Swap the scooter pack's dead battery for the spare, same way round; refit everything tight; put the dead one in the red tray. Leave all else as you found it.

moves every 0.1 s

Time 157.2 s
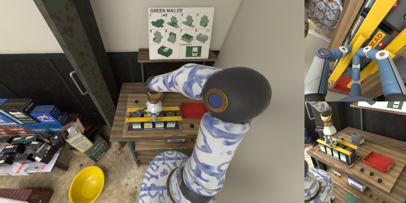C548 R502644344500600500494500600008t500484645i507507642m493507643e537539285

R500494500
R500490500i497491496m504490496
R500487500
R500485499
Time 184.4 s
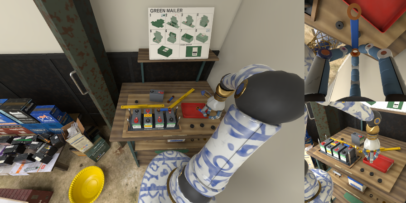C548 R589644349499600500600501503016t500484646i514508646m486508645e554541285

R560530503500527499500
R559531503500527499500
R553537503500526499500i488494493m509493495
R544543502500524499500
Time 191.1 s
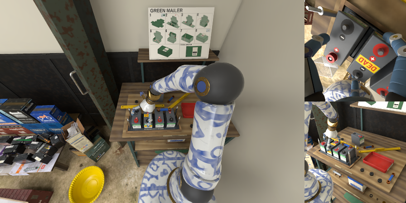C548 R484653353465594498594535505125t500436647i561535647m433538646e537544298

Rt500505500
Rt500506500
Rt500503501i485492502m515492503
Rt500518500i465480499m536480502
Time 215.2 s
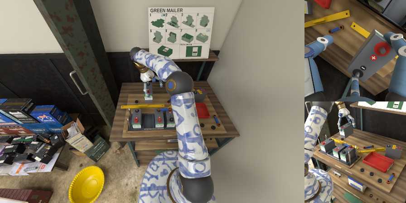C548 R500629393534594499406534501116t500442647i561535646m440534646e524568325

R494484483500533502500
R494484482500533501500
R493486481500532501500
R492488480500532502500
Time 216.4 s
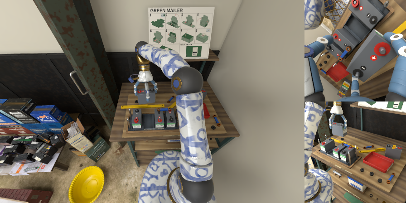C548 R490621367504595468488533594116t500442647i561535646m440534646e529558317

R494492479502533501500m555490492
R494492479502532500500
R493493478502532500500
R494496479502533500500
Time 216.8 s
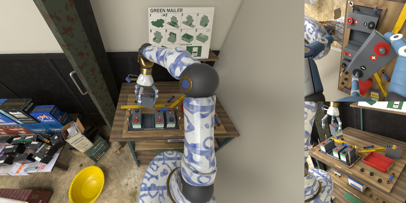C548 R487620358488595470532532589116t500442647i561535646m440535646e532549306

R495501480502533499500
R496508485502532499500
R497513490502532499500
R499516495502532499500
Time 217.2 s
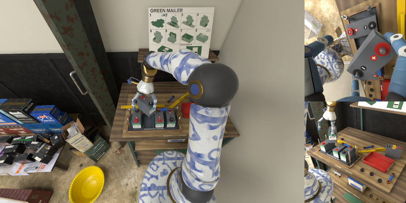C548 R484625352476595479570531564116t500442647i561535646m440535646e533543295

R501518497502532499500
R502518498502532498500
R502519499501532498500
R501523499501528498500
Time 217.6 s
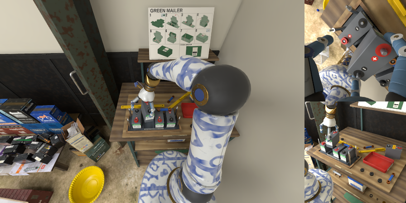C548 R485634353470595493592531525116t500442647i561535646m440535646e533541289

R499529498500521498500
R497526499500511499500i445487492m556490492
R499514500500503499500i446485492m556490491
R501503499i446484492
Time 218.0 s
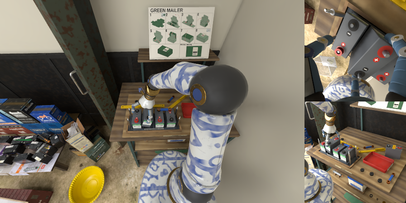C548 R484645352469595500595531506116t500442647i560537646m440535646e533541290

Rm556490491
hold
Ri446485492
Ri446485492
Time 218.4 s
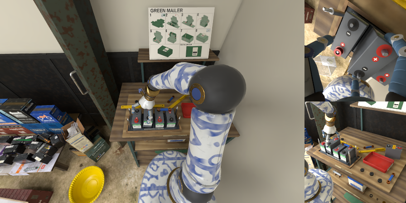C548 R484645352470595499595530506116t500442647i561537646m440535646e533541290

hold
Rm555489491
Ri446485492
hold
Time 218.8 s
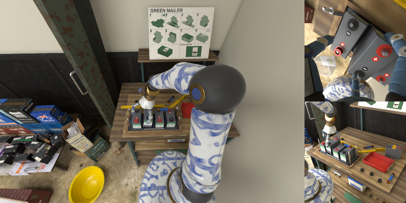C548 R484645352470595499595530506116t500442647i561536646m440535646e532541290

hold
Ri446485493
hold
hold
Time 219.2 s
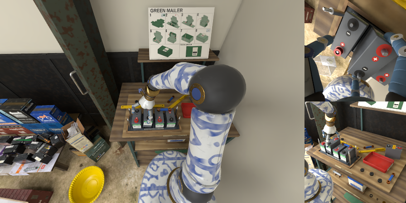C548 R484645352470595499595530506116t500442647i561535646m440535646e532541290

Ri446485492m555488491
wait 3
Ri446486492
hold
hold
Rm554488491
Ri446487492m554487492
hold
hold
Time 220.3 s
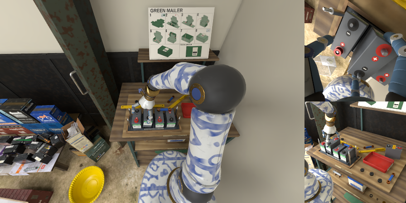C548 R484645352470595499595530506116t500442647i561535646m440535646e532541290

R499496499500500493500
R496497499499499486500
R496500499499499487500
R498503500
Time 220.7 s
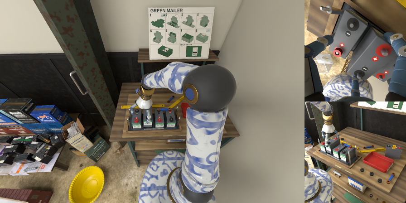C548 R483646352481598498598519507116t500442647i561534646m440535646e529542292

R501503499
R501502499i445488492
R501501499
R501501500
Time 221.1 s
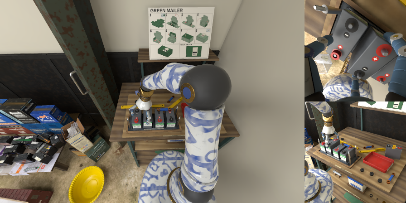C548 R483649352482598498598518507116t500442647i561534646m440535646e529543294

R501502500
R501504499
R500505499
R500506499500500498500i445488492
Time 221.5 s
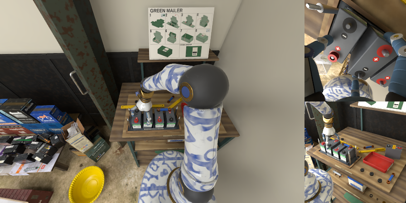C548 R483652352482598498598518507116t500442647i561535646m440535646e528544295

R499507499
R498507499
R496508499t500501500
R496509499
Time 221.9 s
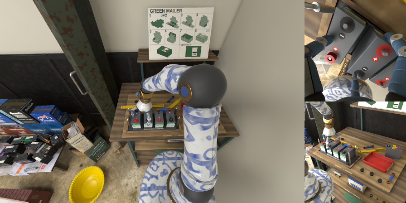C548 R483653353482598499598518507117t500440646i561535646m440535646e527544296

Rm554487492
R500506498t500506501
Rt500508501
Rt500510501
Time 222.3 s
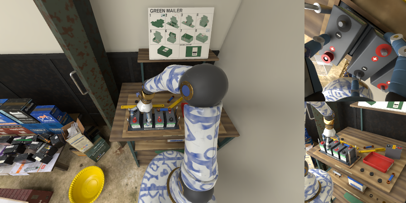C548 R483654353479598499597521507120t500436645i561535646m440535646e528544296

Rt500511501
Rt500512501
Rt500513501
Rt500513501
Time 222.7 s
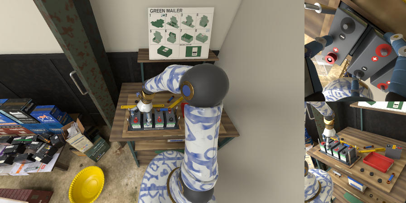C548 R483654353478598499597522507116t500442645i561535646m440535646e529544296

Rt500511502
hold
Rt500511502
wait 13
Rt500511500
hold
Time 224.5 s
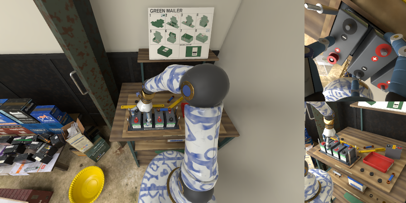C548 R483653353478597499597522507113t500445646i561535646m440535646e529544296

Ri446486492
hold
Rt500510501
hold
hold
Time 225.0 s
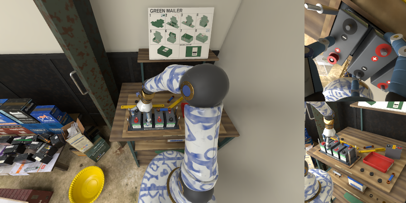C548 R483653353478598499597522507113t500445646i561535646m440535646e529544296

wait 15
Rt500511501
hold
hold
hold
hold
hold
hold
hold
hold
hold
hold
Rt500510501
hold
hold
R501506499499500496500
R502505499499500499500
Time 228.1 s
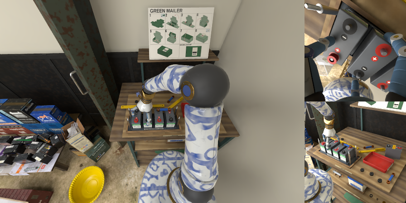C548 R483653353477597499597523507113t500445646i561535646m440535646e529544296

R502504498499500501500
R502502498499500501500
R502500499500499501500
R502499499500499501500
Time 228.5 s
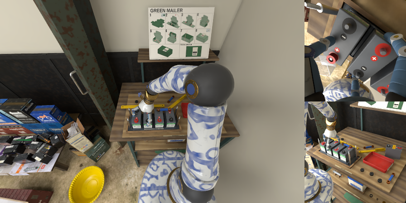C548 R483654352470595498595530507112t500447647i561535646m440535646e532544296

hold
hold
Rt500504499
Rt500503499
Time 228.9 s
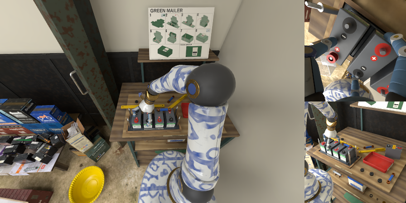C548 R483654352469595498595531507110t500450647i561535646m440534646e532544297

Rt500502499
Rt500501500
Rm554488492
R501499500500500499500t500499500
hold
Rt500498500
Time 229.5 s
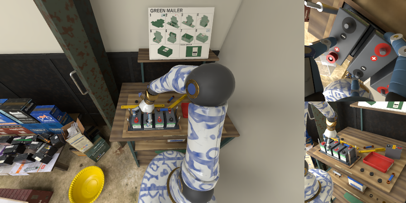C548 R484654352470595497595530507111t500449646i561535646m440534646e532544297

Rt500498500
Rt500498500
Rt500498500
Rt500498499
Rt500498499
Rt500498500
Rt500497501
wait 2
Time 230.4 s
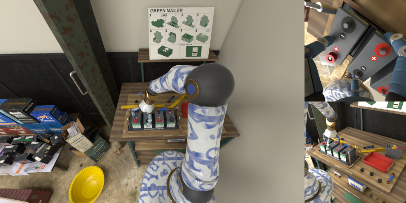C548 R484654352470595497595530507115t500442646i561535646m440534646e532544297

hold
Rm554489491
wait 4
Ri445488492
hold
hold
hold
Rm554490491
hold
hold
hold
Rt500497500i450490494m549491494
Rt500493502i504502501m496502501
Ri502501502m498501502
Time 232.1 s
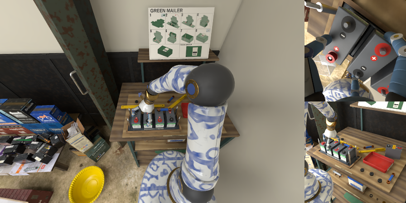C548 R484654352470595498595530507118t500439647i562535646m439534646e532544297

Rt500494502i499500503m500500503
Rt500492501i500501503m500501503
Rt500491500i502502501m498503501
Rt500490499i506505499m493506499
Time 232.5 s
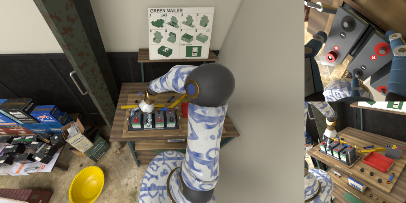C548 R484654352470595498595530507133t500427649i566537648m435537649e532544296

Rt500490498i513509495m487509495
Ri512508494m488508494
Rt500496499i504502498m496502498
Ri498498500m501498500
